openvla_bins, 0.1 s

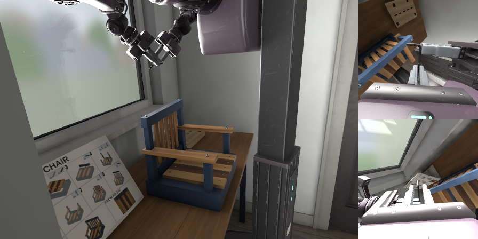R -103 -262 944, -57 81 -12, 66 54 51, 22. L -91 -243 890, 66 54 52, 57 -81 12, 4. Base. Camera 546, -7 -96 -29

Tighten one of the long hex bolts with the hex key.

125 131 128 128 128 128 51 128 128 128 128 128 128 0 128 128 128
